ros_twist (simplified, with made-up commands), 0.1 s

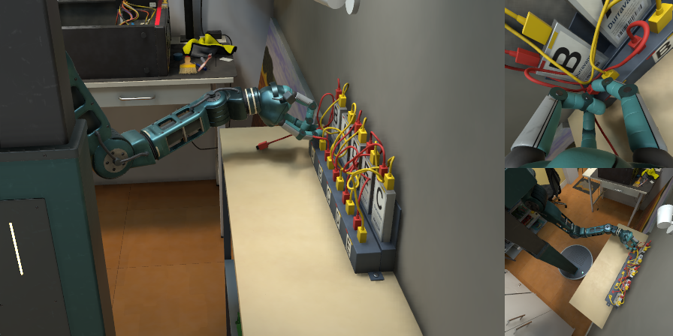R 264 -576 82, -5 -86 -51, -7 51 -86, 13, tips 0 17 118, 12 7 151, -12 7 150. Base. Camera -1016 -286 688, 87 -9 -48, -11 -99 0

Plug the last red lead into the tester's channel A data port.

twist: {linear: {x: 0.005, y: -0.002, z: -0.020}, angular: {x: 0.00, y: 0.00, z: 0.00}}
gripper: {position: 0.000}
thumb: {thumb_x: 0.000, thumb_y: 0.000, thumb_z: 0.000}
index: {index_x: 0.000, index_y: 0.000, index_z: 0.000}
middle: {middle_x: 0.000, middle_y: 0.000, middle_z: 0.000}
cmd_vel: {linear: {x: 0.000, y: 0.000}, angular: {z: 0.00}}
